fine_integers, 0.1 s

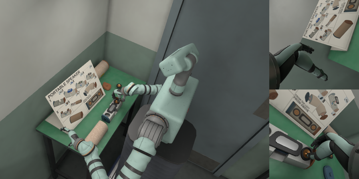R 364 -164 66, 0 0 -100, 97 -23 0, 23, tips 12 21 105, 18 57 105, 3 57 105. L 436 299 134, 61 8 -79, -73 45 -51, 81, tips 13 10 103, 18 -89 104, 3 -89 105. Base. Camera -11 800 1263, 18 -67 -72, -89 -43 18
36368,-16398,6612,24649,19454,79,2306,1249,2142,10492,1774,5690,10545,317,5726,10546,43576,29860,13402,-13470,21271,-3562,8060,1271,1028,10333,1783,-8899,10428,341,-8948,10526,0,0,0

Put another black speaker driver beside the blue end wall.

37146,-18444,8653,24601,18353,1402,2733,1248,1744,10492,1774,6090,10545,317,6125,10546,43582,29859,13385,-13470,21272,-3560,8060,1268,1025,10334,1784,-8896,10429,340,-8945,10527,-5,-5,1
